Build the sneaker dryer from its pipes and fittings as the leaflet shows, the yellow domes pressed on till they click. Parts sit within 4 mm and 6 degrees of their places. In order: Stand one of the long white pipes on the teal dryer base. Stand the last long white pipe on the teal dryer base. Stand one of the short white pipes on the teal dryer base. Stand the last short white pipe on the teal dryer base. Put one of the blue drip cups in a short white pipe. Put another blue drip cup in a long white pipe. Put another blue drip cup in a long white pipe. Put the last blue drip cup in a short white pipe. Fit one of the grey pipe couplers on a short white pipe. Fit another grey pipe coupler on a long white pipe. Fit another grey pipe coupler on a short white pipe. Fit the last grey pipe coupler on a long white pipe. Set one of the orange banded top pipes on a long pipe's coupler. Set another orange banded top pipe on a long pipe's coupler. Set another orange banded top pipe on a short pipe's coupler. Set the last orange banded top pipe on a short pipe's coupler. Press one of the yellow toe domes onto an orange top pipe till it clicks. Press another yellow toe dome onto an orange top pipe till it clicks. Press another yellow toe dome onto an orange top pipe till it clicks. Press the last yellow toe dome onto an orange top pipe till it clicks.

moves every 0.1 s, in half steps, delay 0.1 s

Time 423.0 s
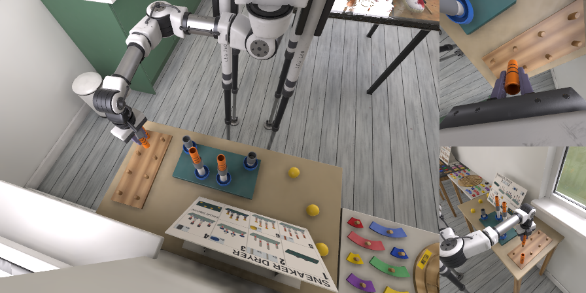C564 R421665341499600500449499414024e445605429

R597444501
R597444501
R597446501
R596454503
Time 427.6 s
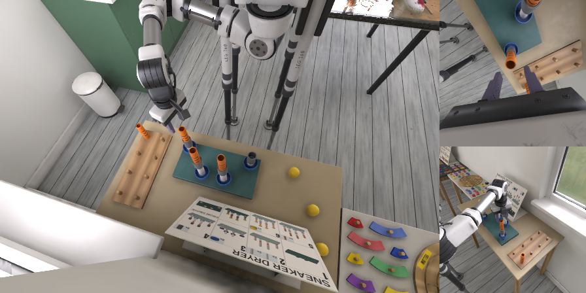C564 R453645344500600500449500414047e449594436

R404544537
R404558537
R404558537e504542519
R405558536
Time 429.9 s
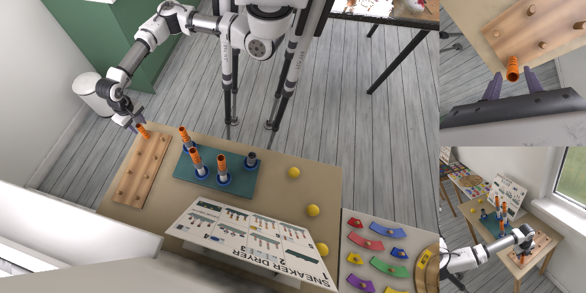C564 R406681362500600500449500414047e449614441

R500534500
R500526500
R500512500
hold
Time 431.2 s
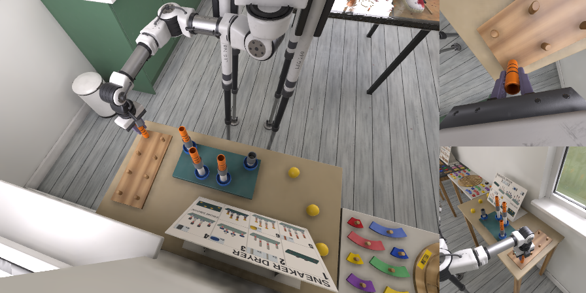C564 R406681361500600500449500414024e450614441

R561406480
R573412476
R579414475
R580414473
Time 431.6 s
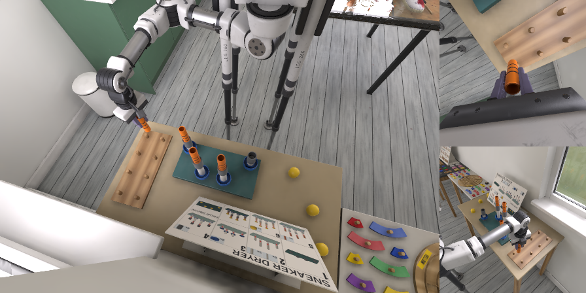C564 R419662357499600500449500414024e450605443

R580414473
R578414472
R578414472
R578414472
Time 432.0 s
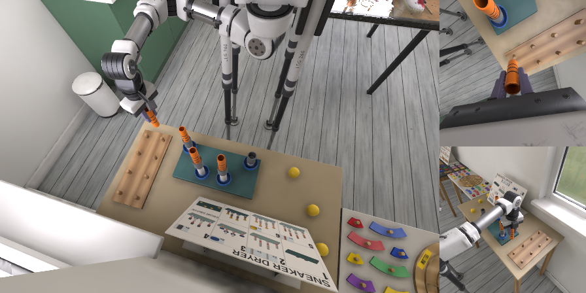C564 R433647353499600500449500414024e451598442

R584418471
R589428470
R598452467
R606478462
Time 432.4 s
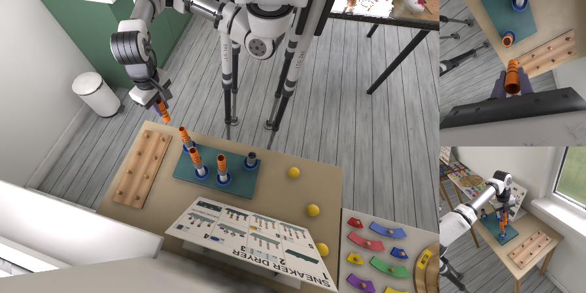C564 R450631348499600500449500414024e451588437

R612502461
R611518463
R610530464
R608536463e491480430
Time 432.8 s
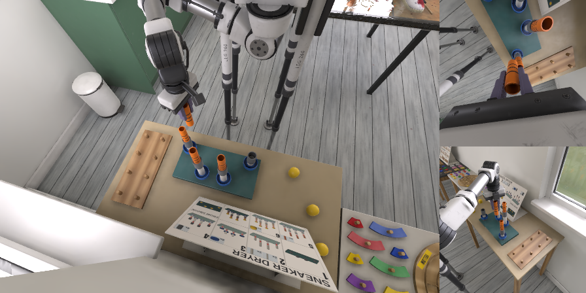C564 R474630340499600500449500414024e448581424

R608540463e491484420
R608540463e482512404
R608540463e482518393
R607540465
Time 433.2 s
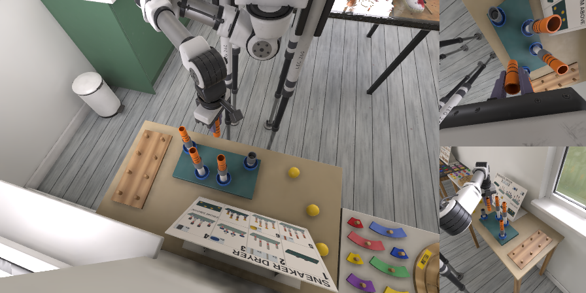C564 R496638333499600500449500414024e446581405

R604538465
R598536467e506520382
R578528472e505532401
R554520480e507522431
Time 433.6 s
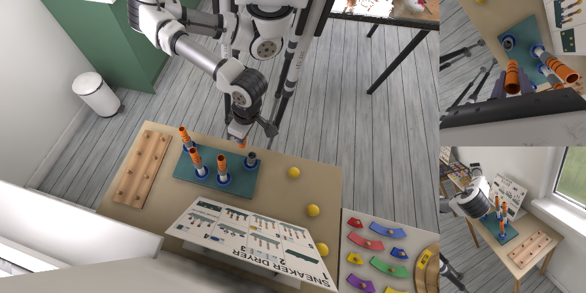C564 R514645327499600500449500414024e447581387

R527510491
R511502498
hold
hold
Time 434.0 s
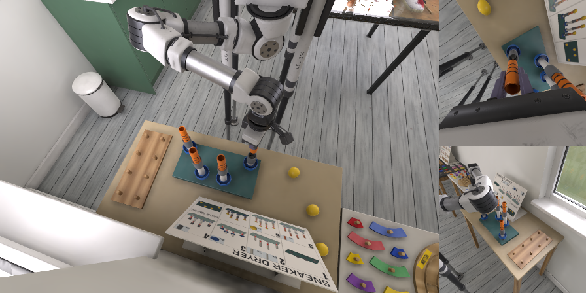C564 R522648324500600500449500414024e448583377

hold
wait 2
R500514500
R498530499
R499540497
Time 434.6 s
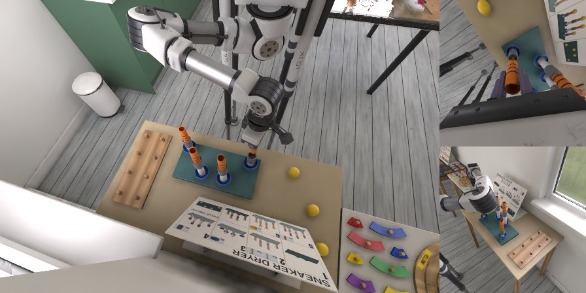C564 R521648324500600500449500414024e448584377

R499538497
R500530500
R500524500
R500522500
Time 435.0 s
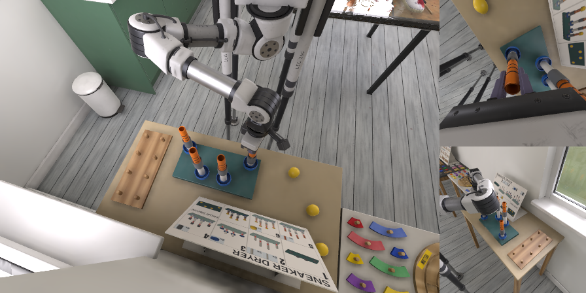C564 R521656324500600500449500414024e448587376

R500522500
R502522501
R502522501
R500522500
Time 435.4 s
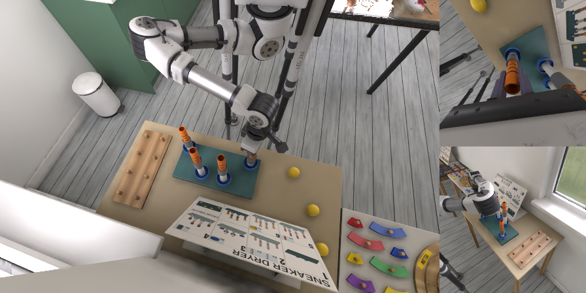C564 R521660324500600500449500414024e448589375

R500520500
R500512500
hold
hold
